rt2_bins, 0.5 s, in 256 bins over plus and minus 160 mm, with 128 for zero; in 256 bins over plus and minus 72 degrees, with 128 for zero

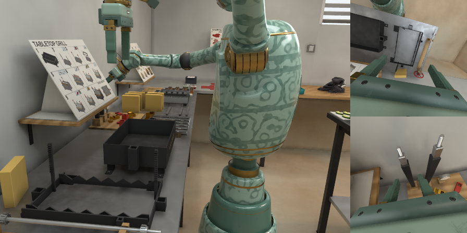R 702 -341 242, 77 1 -64, 1 -100 0, 48. L 400 388 435, 0 0 -100, 0 100 0, 110. Base. Camera 186 1104 484, 9 -96 -27, -99 -10 3

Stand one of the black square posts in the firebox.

0 151 130 106 128 128 128 144 128 128 128 128 128 128 0 128 128 128
